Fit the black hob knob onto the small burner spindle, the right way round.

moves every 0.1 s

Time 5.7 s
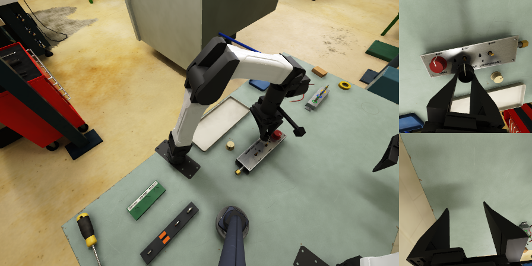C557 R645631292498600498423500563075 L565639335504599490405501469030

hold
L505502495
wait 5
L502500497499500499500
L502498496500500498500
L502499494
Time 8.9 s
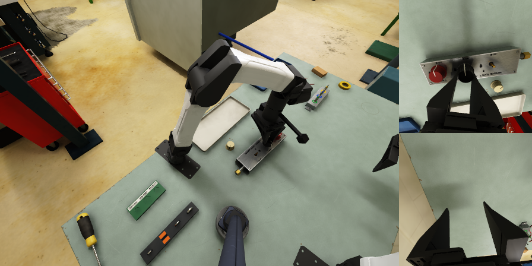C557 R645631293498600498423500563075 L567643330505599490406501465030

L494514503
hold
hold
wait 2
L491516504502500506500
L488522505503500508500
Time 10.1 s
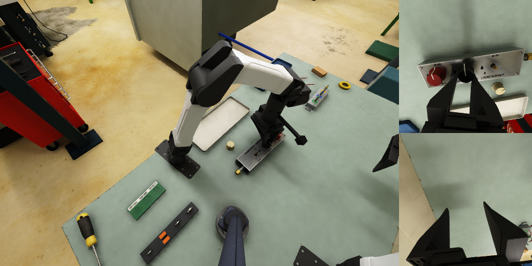C557 R645631293498600498423500563075 L567646331504599490406501465030

L456556516511502525500
L452558518511501527500
L450558519512502528500
L451557518512502528500
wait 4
L473535511507501516500
L492514504503501506500
L502498499500500499500
L509485495498500494500
L510483495498500493500
L509484496498500494500
hold
hold
hold
L504492498499500497500
L500498499500500499524
L500499499500500500500
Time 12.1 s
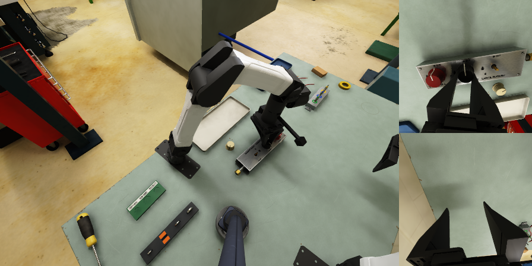C557 R645631292498600498423500563075 L567646330505599490406502465039

hold
hold
L500497499
L501490500500500499500
L502479501500500498500
L503464502500500497500
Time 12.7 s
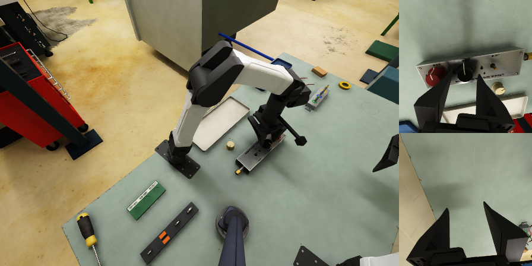C557 R645631292498600498423500563075 L567645330505599490406501465054

L503452502
L502447503499500498500
L500450503499500500500
L499459503
L498471502
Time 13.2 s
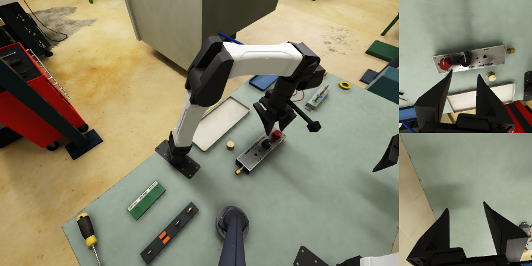C557 R645631293498600498423500563075 L568626331506599490406502465054

L499485501
hold
hold
hold
hold
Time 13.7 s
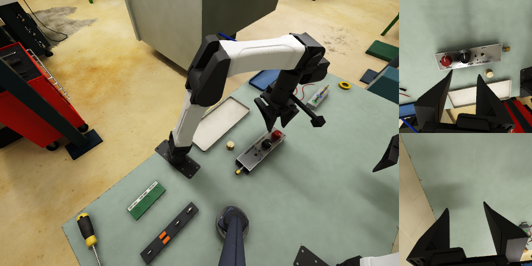C557 R645631293498600498423500563075 L567622331506599490406502465054

hold
hold
hold
hold
hold
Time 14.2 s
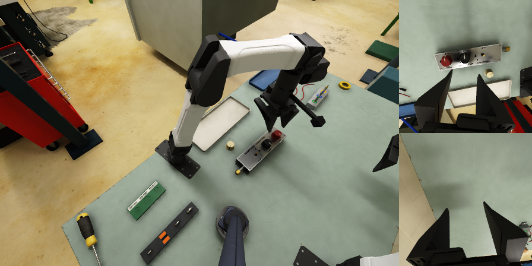C557 R645631292498600498423500563075 L567622331506599490406502465054

done
